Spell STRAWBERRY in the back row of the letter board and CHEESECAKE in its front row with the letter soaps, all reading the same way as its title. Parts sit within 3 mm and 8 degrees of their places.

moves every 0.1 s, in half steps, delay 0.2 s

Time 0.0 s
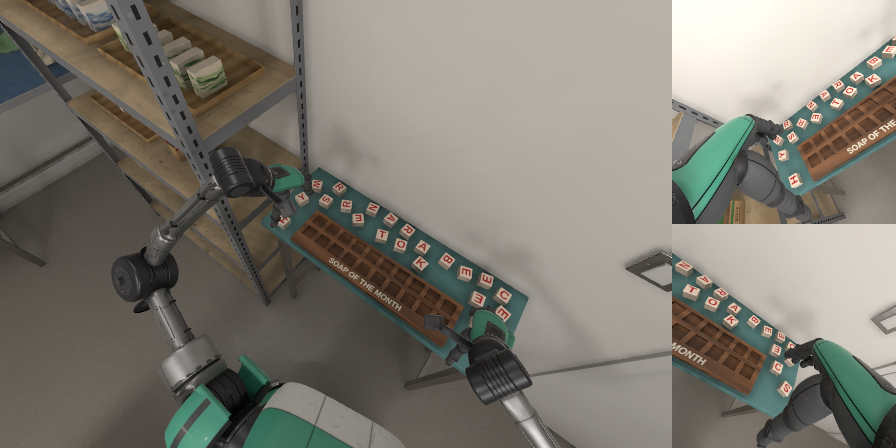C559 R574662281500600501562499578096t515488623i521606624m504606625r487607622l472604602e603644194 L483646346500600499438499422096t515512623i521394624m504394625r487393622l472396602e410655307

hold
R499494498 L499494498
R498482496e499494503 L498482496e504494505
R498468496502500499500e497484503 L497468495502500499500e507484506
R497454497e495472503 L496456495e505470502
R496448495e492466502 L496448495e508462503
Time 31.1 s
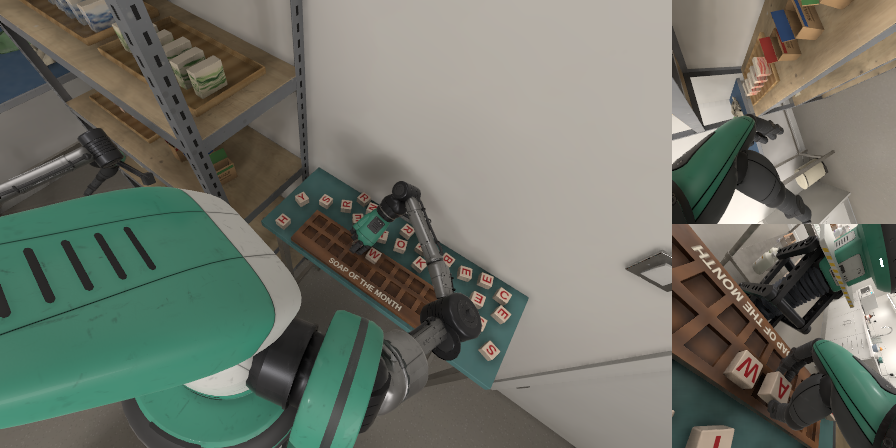C559 R529707355476595518440500420031t515522624i524568625m507568625r490542556l478542551e569662288 L353666377431569479502472404096t515512623i521394624m504394625r487393622l472396602e337616296

R500514500
R500514500
R500514500
hold
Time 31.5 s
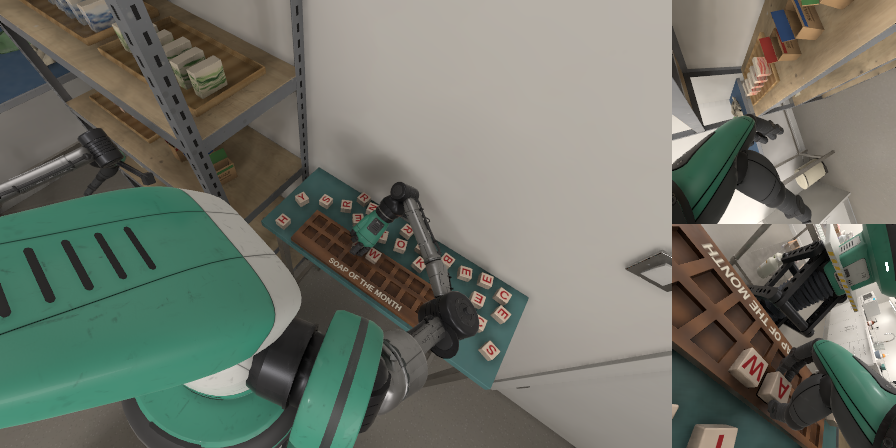C559 R529709355475595517444500417031t515522624i524568625m507568625r490542556l478542551e568662289 L353666377431569479502472404096t515512623i521394624m504394625r487393622l472396602e337616296

hold
hold
R500500500t500508499i500497500m499496499
R501502499t499500500i500499500m500499500
Rt500499500i500501500m500501500
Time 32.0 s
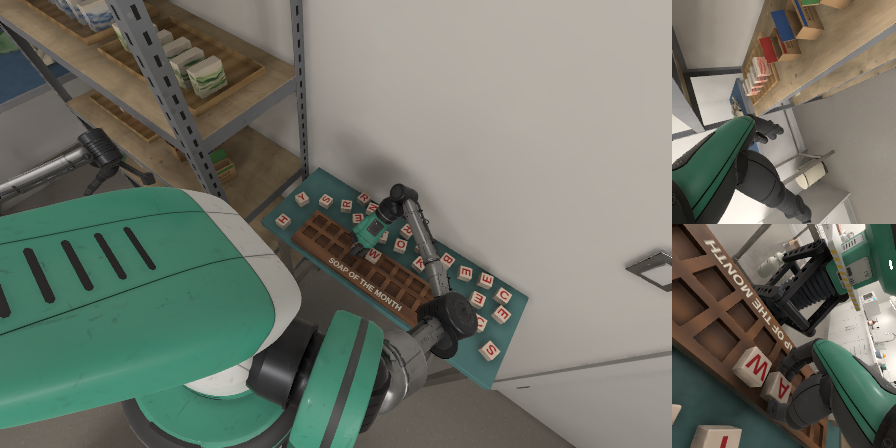C559 R529711355475595517444500417032t515522624i524568625m507568625r490542556l478542551e568663289 L353666377431569478502472404096t515512623i521394624m504394625r487393622l472396602e337616296

Rt500499500i500502500m500502500
R500494500t501499500i500503500m500503500
R500486500t500498500i500504500m500503500
R500472500t500493500i500510500m500510500r500500503l501498502
R500466500t500494500i500509500m500510500r500499504l500499503
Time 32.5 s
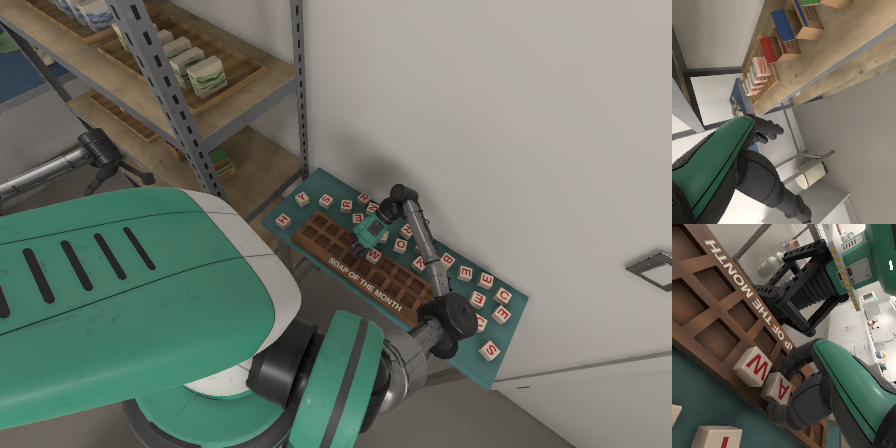C559 R529711355475595517444500417036t515519625i524570625m507570626r490542556l478542551e568663289 L353666377431569478502472404096t515512623i521394624m504394625r487393622l472396602e337616296

R503466503499508499500r500497504l501498506
R509472505497518497500t500499500r500499505l500500504
R514482511494532495500l500500502
R520494514493544493500r500500504l500500502
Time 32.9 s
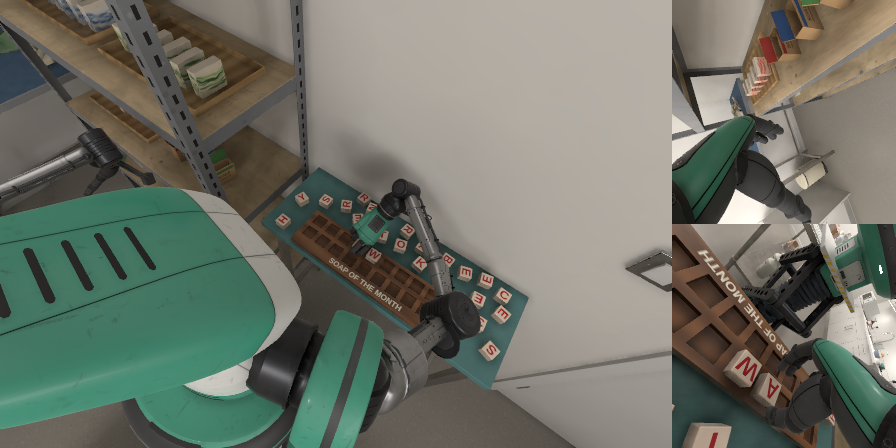C559 R530705355476595517442500418051t515513625i524579625m507580626r490541560l478540554e569661289 L353666377431569479502472404096t515512623i521394624m504394625r487393622l472396602e337616296

R523500516490552493500r500500502
R526498519490554493500r500500502
R526498519487554493500r500500502l500500501e512490487
R526498519487554493500
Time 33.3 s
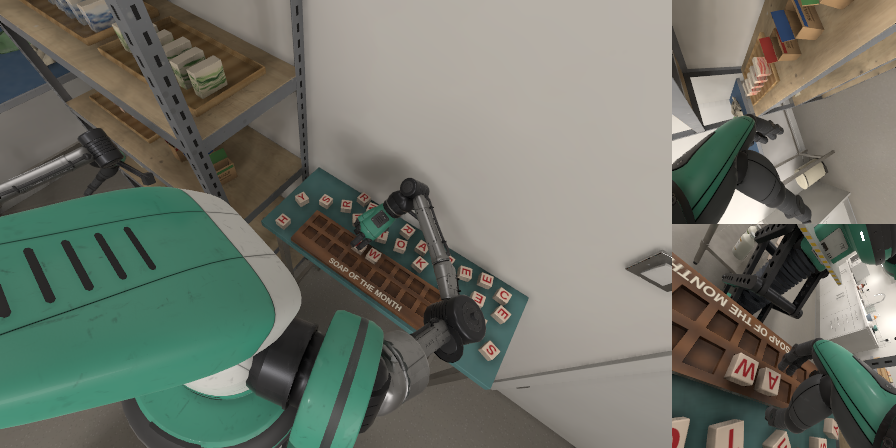C559 R534703358485597518422500437052t515513625i524580625m507581626r490540564l478540558e571661287 L353666377431569479502472404096t515512623i521394624m504394625r487393622l472396602e337616296

R528498520487556496500
R528500520489556498500l501499501
R528500520487556499500
R528498520487554499500
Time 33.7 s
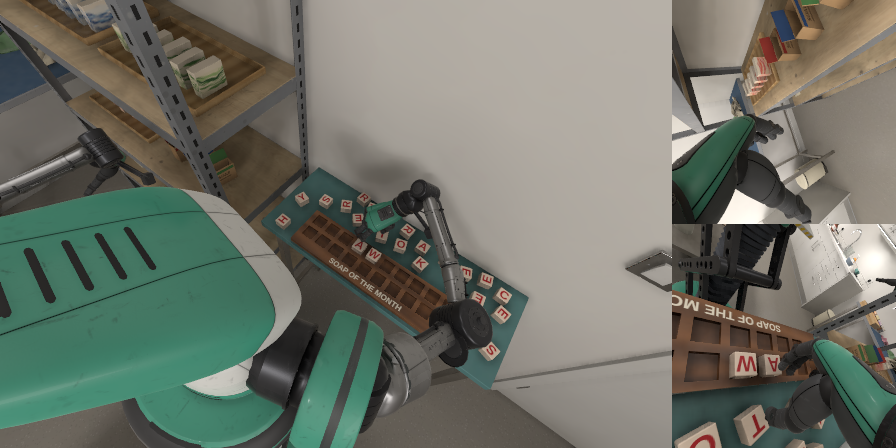C559 R539703362496599513404500472052t515513625i524580625m507581626r490540566l478540559e573659285 L353666377431569478502472404096t515512623i521394624m504394625r487393622l472396602e337616296

R526498519487550502500
R523502516490544502500
R516512512492534500500
R510522507494522500500
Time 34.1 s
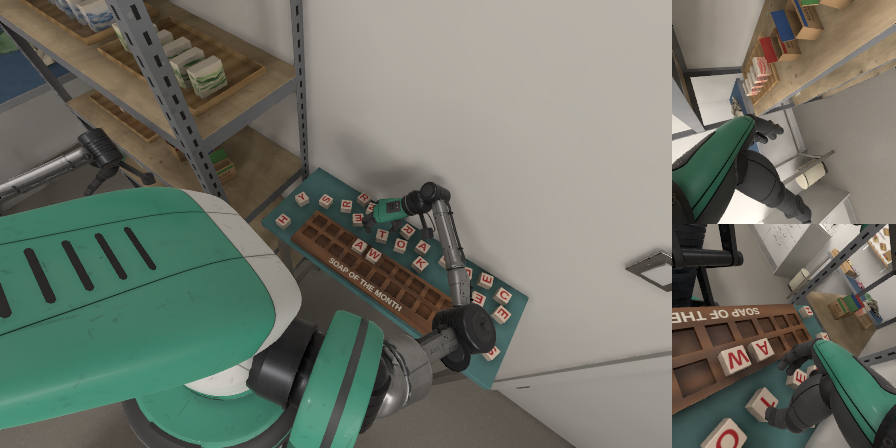C559 R545703366500600504400500510052t515513625i524580625m507581626r490540566l479539559e574659283 L353666377431569479502472404096t515512623i521394624m504394625r487393622l472396602e337616296

R506526503
R501524501
R500516500500500500500
R500510500
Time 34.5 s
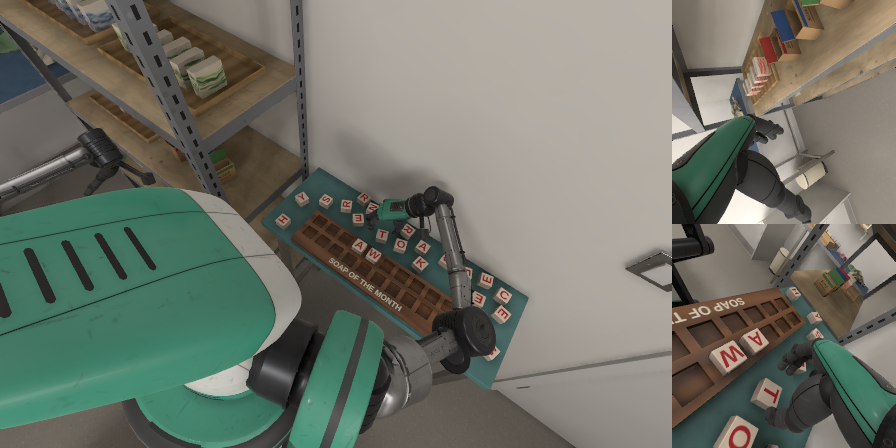C559 R547706367500600499404500527052t515513625i524580625m507581626r490540566l479539559e574660282 L353666377431569479502472404096t515512623i521394624m504394625r487393622l472396602e337616296

hold
hold
hold
R500514500t500505500i500495500m500494500
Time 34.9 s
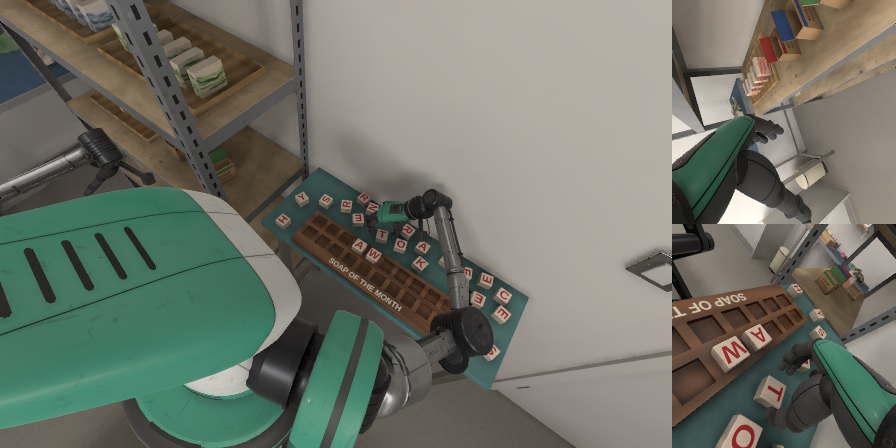C559 R547709367500600499404500527052t515513625i524580625m507581626r490540566l479539559e573661282 L353666377431569479502472404096t515512623i521394624m504394625r487393622l472396602e337616296

R501528499
R500526497t500505500i500495500
R501512499t500505500i500495500m500494500
Rt500504500i500496500m500494500
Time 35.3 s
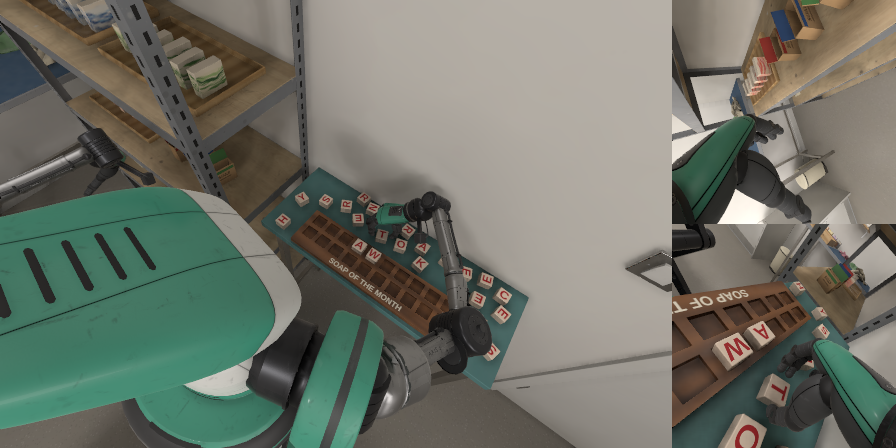C559 R547713367500600499404500527044t515517625i524576625m507576626r490540566l479539559e573662282 L353666377431569479502472404096t515512623i521394624m504394625r487393622l472396602e337616296

Rt500504500i500496500m500494500
R500500500t500505500i500496500m500494500
R500498500t500500499i500496500m500499499
R500488500i500496500
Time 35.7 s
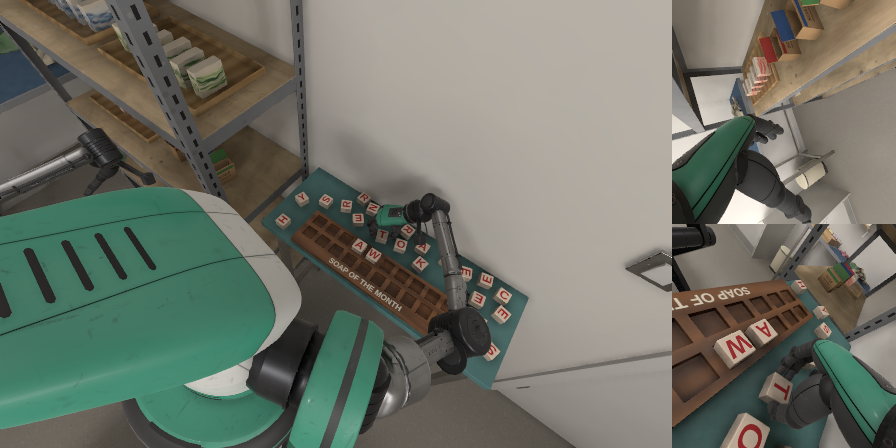C559 R547714367500600499404500527035t515521625i524571625m507570626r490540566l479539559e572662282 L353666377431569479502472404096t515512623i521394624m504394625r487393622l472396602e337616296

R500476500t500506499i500499500m499497499r500500499
R500458500t501513498i500498499m499494499r500500497l500501498
R497448500t501518497i499496499m499492498e511478500
R480448501500504500500i499494498m500491497r500500497l501500497
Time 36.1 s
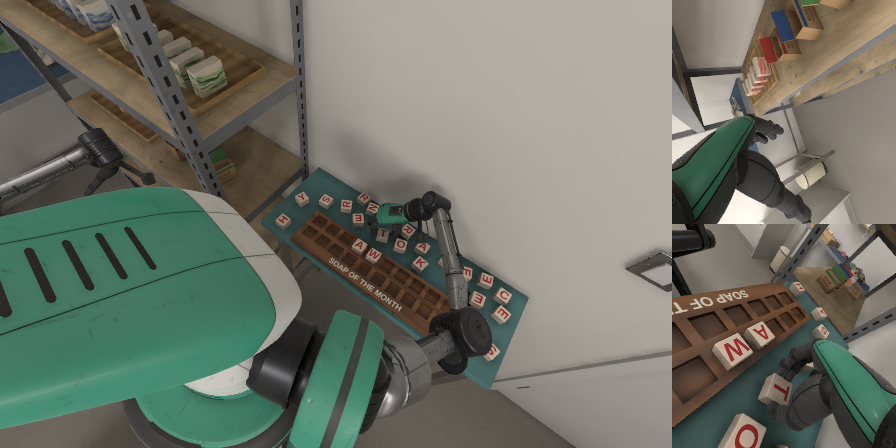C559 R547711367500600499404500527034t515520624i524568626m507569625r490540566l479539559e573662282 L353666377431569478502472404096t515512623i521394624m504394625r487393622l472396602e337616296

R461458504500508500500i499493498r500500497l501500498
R431476506500516500500r500500497l501500498
R408488510500524503500r500500497l500500498
R393496509499528501500
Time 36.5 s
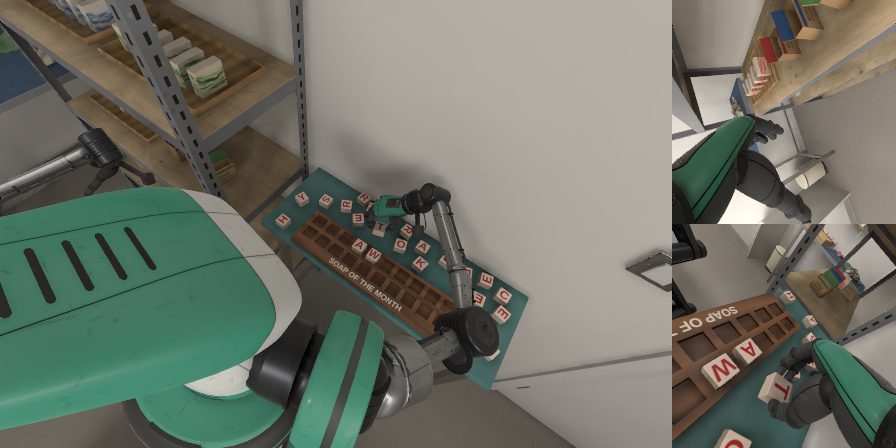C559 R542701368501600500405501531031t515523624i523569625m506569625r490540562l479539556e575658281 L353666377431569478502472404096t515512623i521394624m504394625r487393622l472396602e337616296

R389498510499530501500r500500497l500500498
R393498512501528501500
R406502510501524501500r500501497l500501498
R429512508501518501500
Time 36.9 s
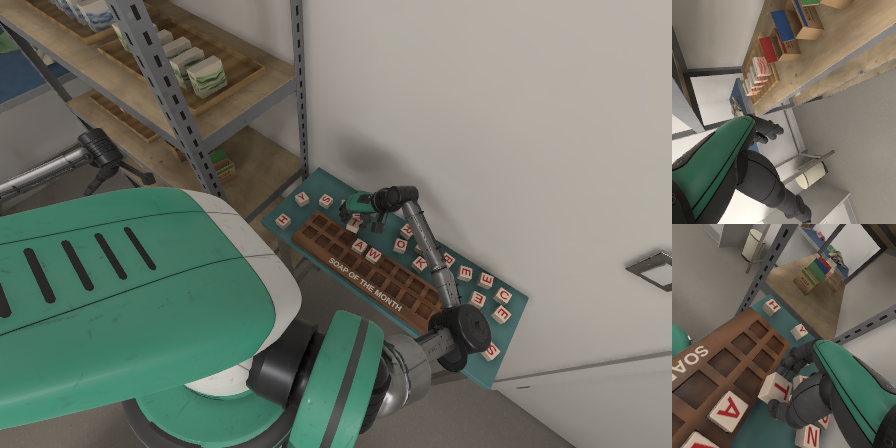C559 R521701370500600499413501549031t515523624i524569625m506569625r491540559l479540554e572661283 L353666377431569478502472404096t515512623i521394624m504394625r487393622l472396602e337616296

R453524503499512501500
R479526502r499501499l500501499
R493524499500502500500
R501516499
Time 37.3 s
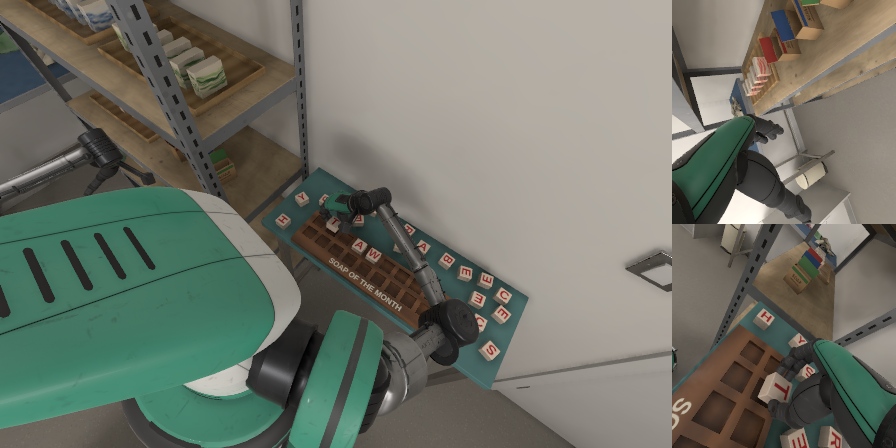C559 R508704371500600499419500559031t515523624i524569625m506569625r491541557l479540552e569665286 L353666377431569479502472404096t515512623i521394624m504394625r487393622l472396602e337616296

R503510500t500515497r500502499l500501499
hold
hold
hold
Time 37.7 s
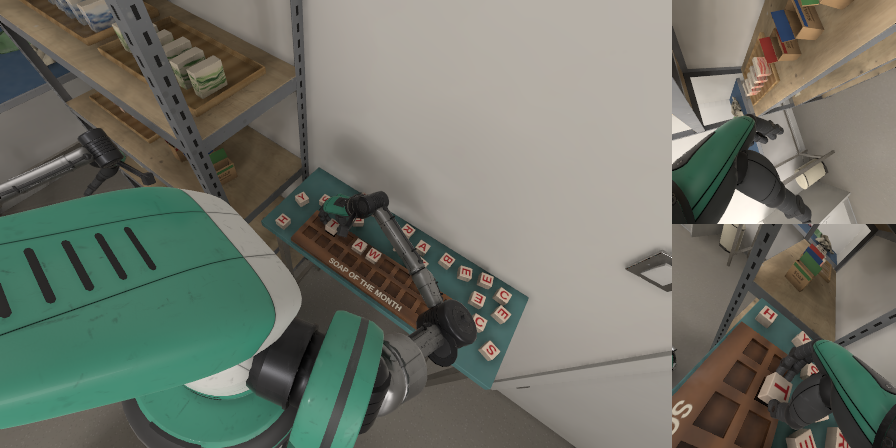C559 R508707371500600500419500559031t515523624i524569625m506569625r490542556l478542551e568666286 L353666377431569479502472404096t515512623i521394624m504394625r487393622l472396602e337616296

R499500499506500500500
R498502496510498498500
R498504496510498495500
R500504497507498496500
R500508500
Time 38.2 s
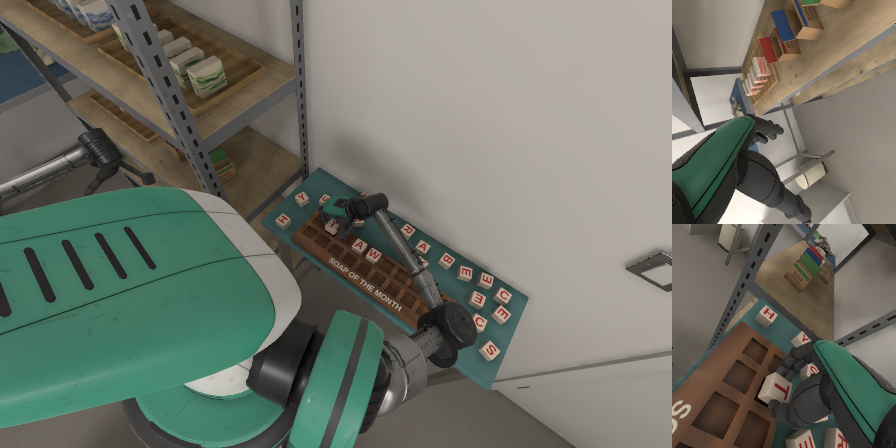C559 R508707371500600503419499559031t515522624i524569625m506569625r490543556l478542551e568666284 L353666377431569478502472404096t515512623i521394624m504394625r487393622l472396602e337616296

R500512500
R500514500
R500514500
hold
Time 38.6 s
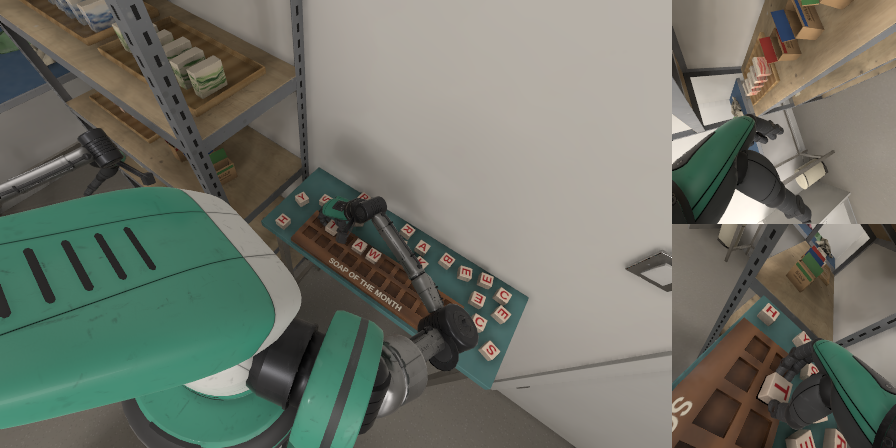C559 R507708371502600506419498558031t515522624i524569625m506569625r490543556l478542551e568667283 L353666377431569479502472404096t515512623i521394624m504394625r487393622l472396602e337616296

hold
hold
R500502500t500508499i500497500m500495499
Rt500501500i500499500m500499500
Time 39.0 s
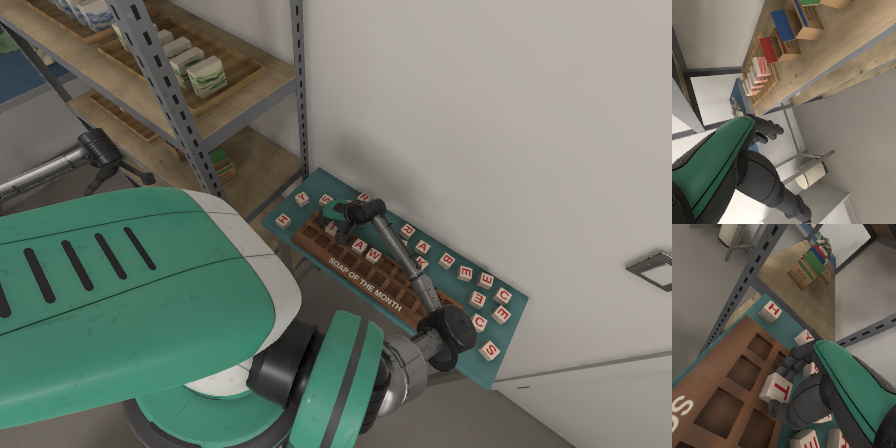C559 R507711371502600506419498558031t515522624i524569625m506569625r490543556l478542551e568668283 L353666377431569479502472404096t515512623i521394624m504394625r487393622l472396602e337616296

Rt500499500i500501500m500501500
Rt500499500i500502500m500502500
R500494500t500498500i500503500m500502500e504492501
R500484500t500497500i500503500m500503500
R500472500t500492500i500508500m500509500r500498504l500498503
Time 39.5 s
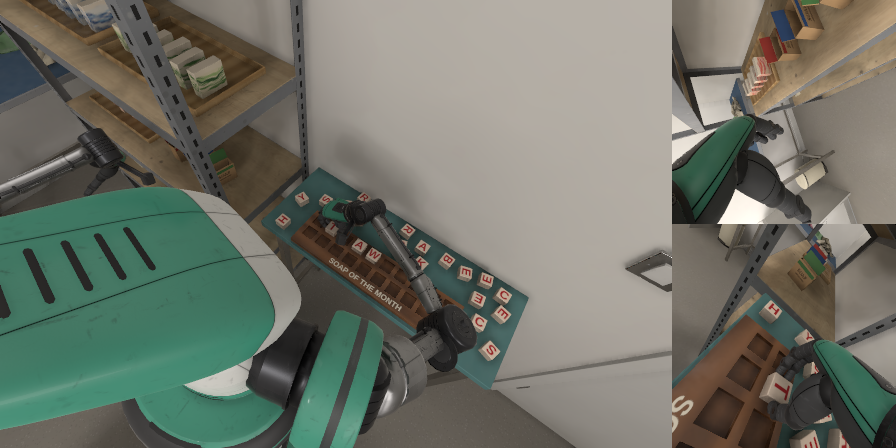C559 R507711371502600506419498558035t515520625i524571625m506571626r490543556l478542551e568668283 L353666377431569479502472404096t515512623i521394624m504394625r487393622l472396602e337616296

R501466501m500509500r500499504l500499503
R510468510503498497500i500506500r500498507l501498506
R520476522508496494500t500499499l501499503
R534486540515492490500r500500504
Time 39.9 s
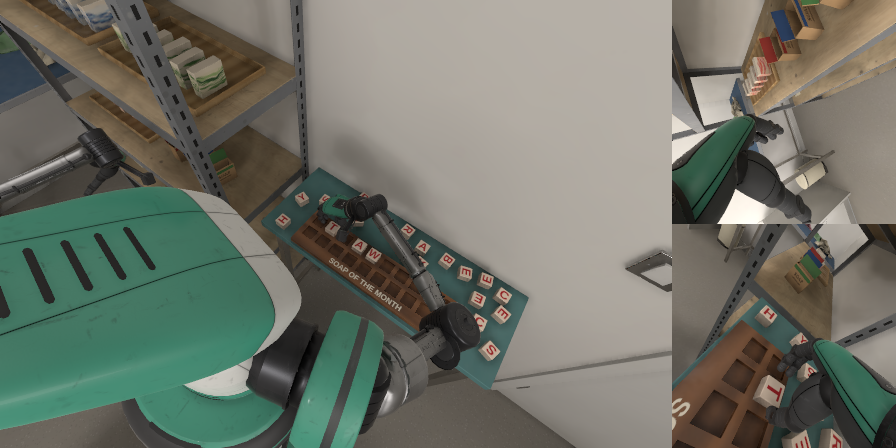C559 R508705372503600506419498558050t515514625i524578625m507579626r490542559l478541553e569666284 L353666377431569479502472404096t515512623i521394624m504394625r487393622l472396602e337616296

R544494555519490485500r500500502l500500502
R553498563522488485500r500500502
R556500566525488485500
R557500568526488484500r500500502l500500502
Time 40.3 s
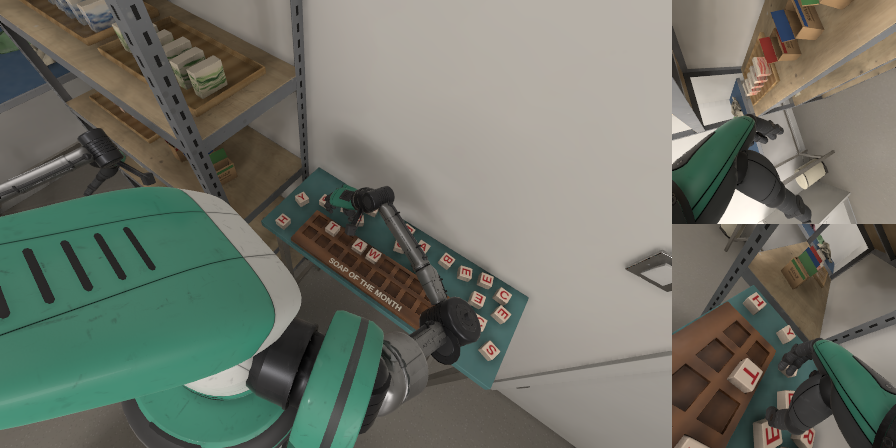C559 R515703381510598517415499553052t515513624i524580625m507580626r490541564l478540557e569664286 L353666377431569479502472404096t515512623i521394624m504394625r487393622l472396602e337616296

R557500565526488484500r500499501
R554500562526488486500
R548504554522490488500l501499501
R535514541517494491500
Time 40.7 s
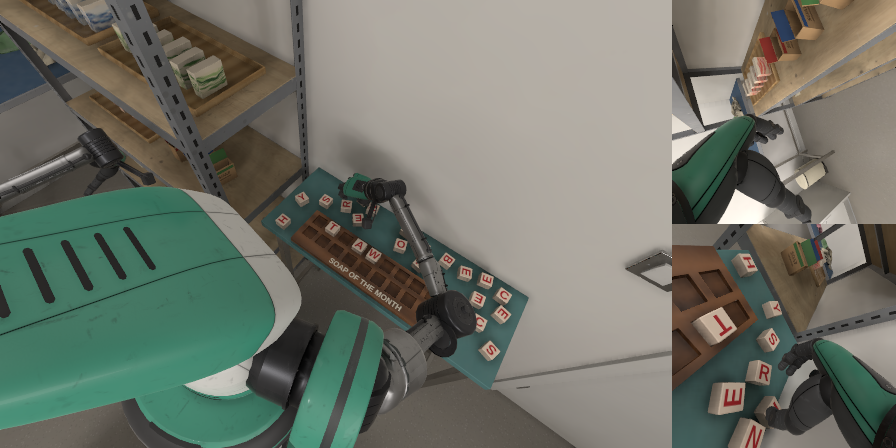C559 R527703395517592535410499545052t515513624i524580625m507580626r490540566l478540559e567663290 L353666377431569479502472404096t515512623i521394624m504394625r487393622l472396602e337616296

R522524526511496494500
R513532512
R504530504
R500522500
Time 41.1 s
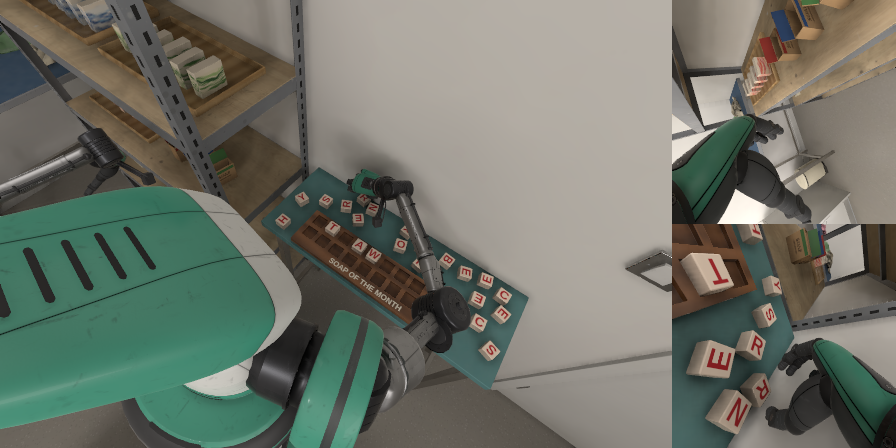C559 R534706403520587545408500540052t515513624i524580625m507580626r490540566l479539560e565664292 L353666377431569479502472404096t515512623i521394624m504394625r487393622l472396602e337616296

R499512499
hold
R500502500
hold
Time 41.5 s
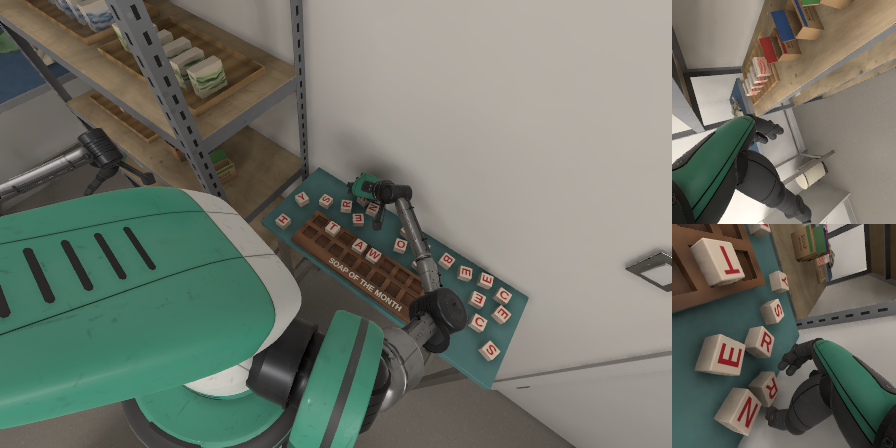C559 R534710403520587546408500540052t515513624i524580625m507580626r490540566l479539560e564665292 L353666377431569479502472404096t515512623i521394624m504394625r487393622l472396602e337616296

hold
R500504500t500503500i500497500m500496499
R501508499t500505500i500495500m500494499
R500512497
R501514499t500500501i500500501m499500500
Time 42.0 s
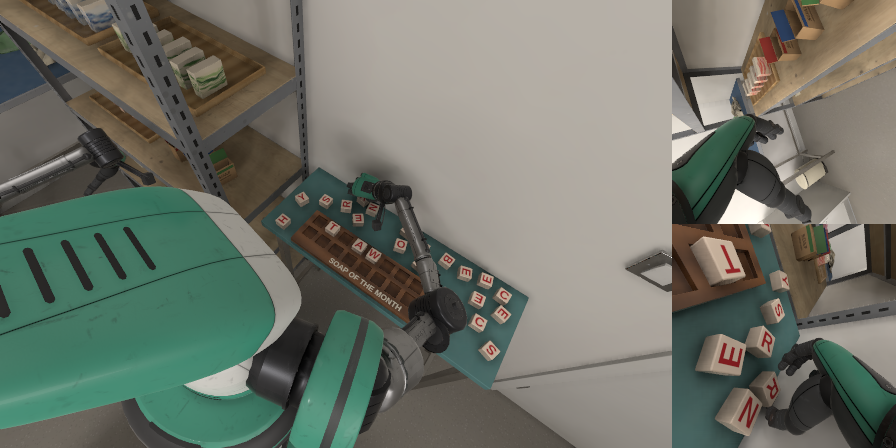C559 R534711404520587546408500540051t515514624i524579625m506580626r490540566l479539560e564665293 L353666377431569478502472404096t515512623i521394624m504394625r487393622l472396602e337616296

R500516500t500504500i500498500m500499500l500500499
R500514500t500501500
R500510500t500503500
R500506500t501507499i500495499m500496499r500501498l500501499
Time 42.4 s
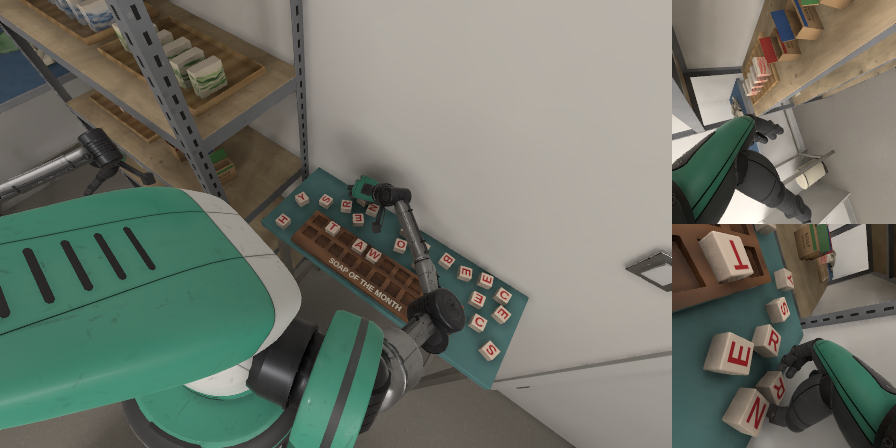C559 R534714403520587545408500540044t515517624i524576626m506576625r490540566l479539560e563666292 L353666377431569479502472404096t515512623i521394624m504394625r487393622l472396602e337616296

Rt501513498i499493499m500494499r500500497l501500497
Rr500500497
Rt501505499i499495500m500498500r500500497l501500497
Rt501502500i500496500r500500497
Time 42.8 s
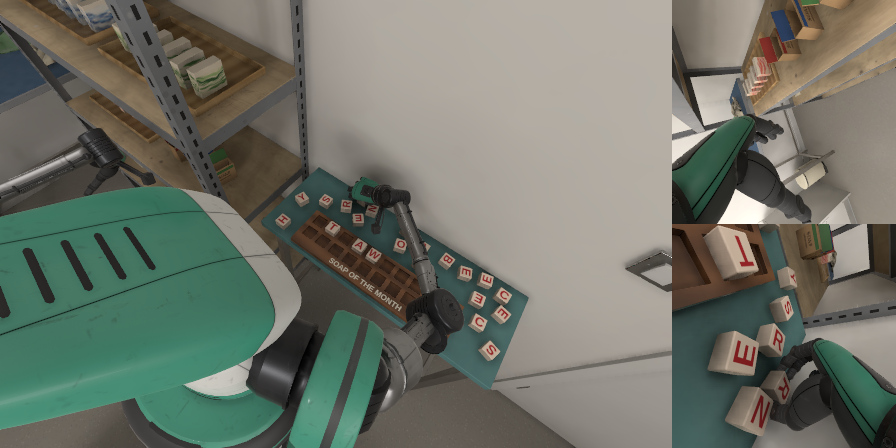C559 R534715403520587545408500540035t515522624i524573625m506572624r490540564l479539558e563667292 L353666377431569479502472404096t515512623i521394624m504394625r487393622l472396602e337616296

Rt501503500i500495499r500500497l500500498
Rt501508499i500493499m500497500r500501498l500500498
Rt501512498m500496499r500501498
Rt502514497i499492499m500495499r500501498l500501498
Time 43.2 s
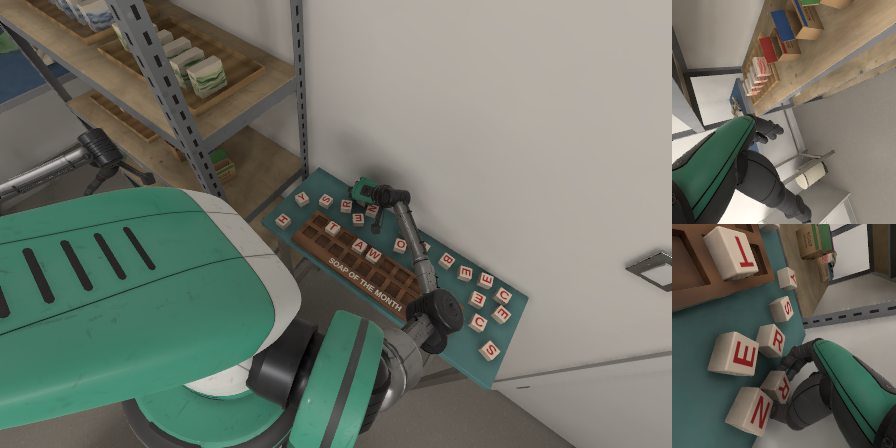C559 R534715403520587546408500540035t515522624i524572625m506570624r490540560l479539555e563667292 L353666377431569479502472404096t515512623i521394624m504394625r487393622l472396602e337616296

R500498500t502514497i499491498m500495499r499501498
R500488500t502514497r499501498l500501498
R500474500e510486501
R500456500m499495498r500501498l500501499
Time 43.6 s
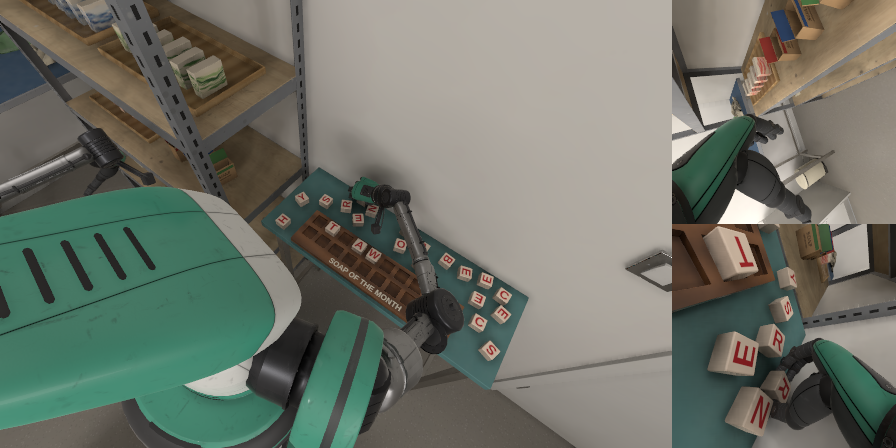C559 R534715403520587545408500540033t514523624i524571625m507569625r490541558l479540553e563667292 L353666377431569479502472404096t515512623i521394624m504394625r487393622l472396602e337616296

R500448497l500501499
R502450483500498500500
R509458464
R517474439500498500500
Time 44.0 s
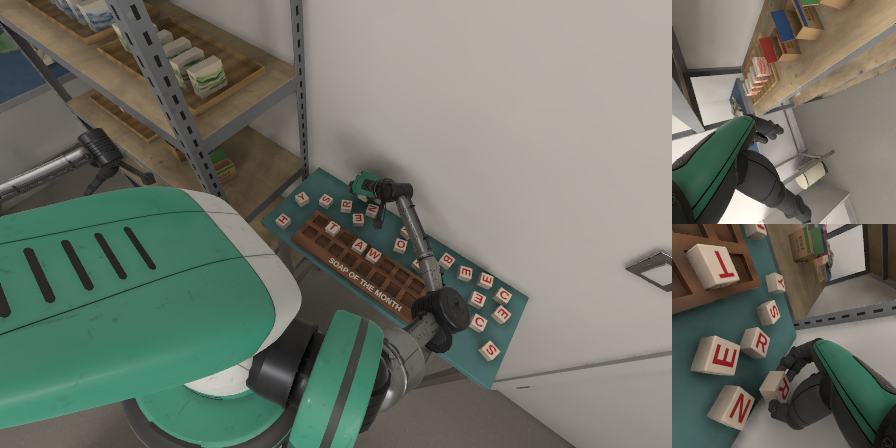C559 R534706403520587546408500540032t514523624i524571625m506569624r490542556l478541551e565664292 L353666377431569478502472404096t515512623i521394624m504394625r487393622l472396602e337616296

R520486417500498500500
R522496403500498500500
R524498399500498500500
R523500406
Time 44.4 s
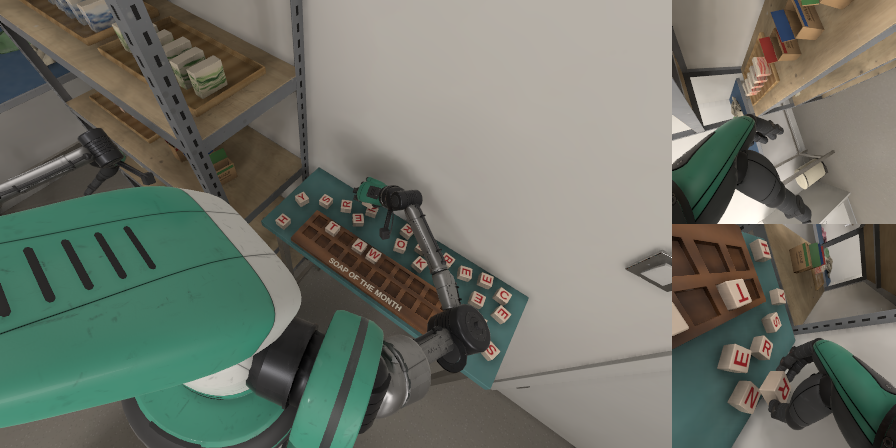C559 R537702390519587546408500539032t514523624i524571625m506569624r490542556l478542551e572662282 L353666377431569478502472404096t515512623i521394624m504394625r487393622l472396602e337616296

R520502417499496501500
R515514437
R511528459
R505544480499500499500
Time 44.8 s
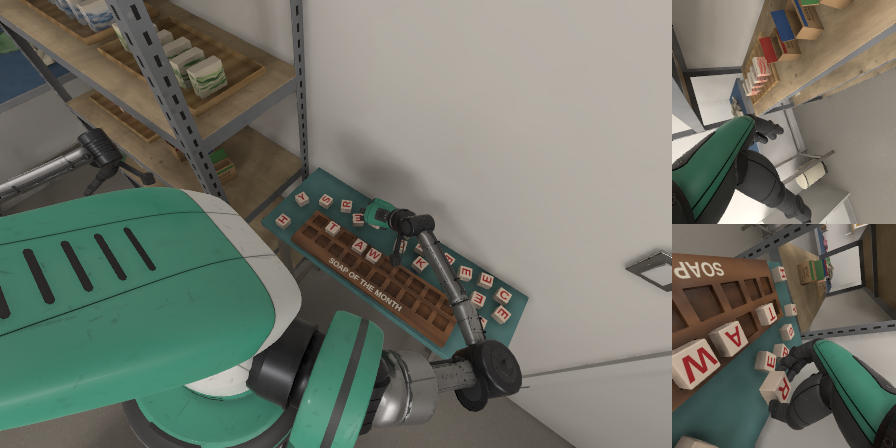C559 R541702371518587547407499537032t514523624i524571625m506569624r490542556l478542551e580657264 L353666377431569478502472404096t515512623i521394624m504394625r487393622l472396602e337616296

R503550494e498506496
R500546500
R503534500
R501522499
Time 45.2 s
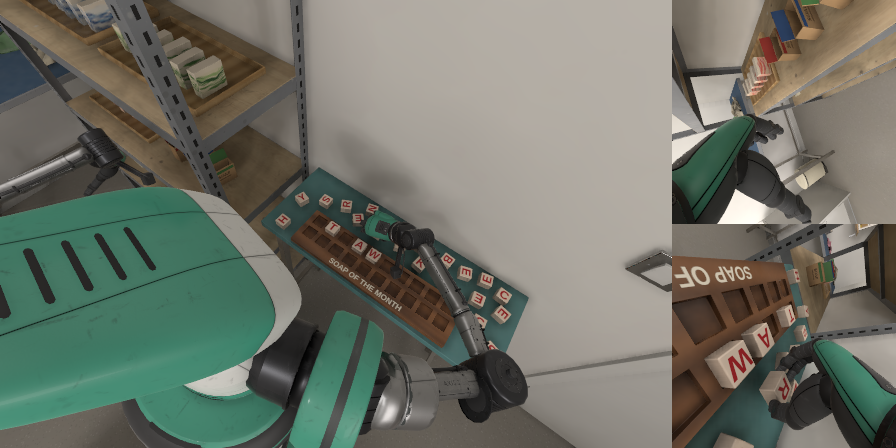C559 R542711367518587546407500537032t514523624i524571625m506569624r490542556l478542551e580657259 L353666377431569478502472404096t515512623i521394624m504394625r487393622l472396602e337616296

R500510500
R500504500
hold
hold
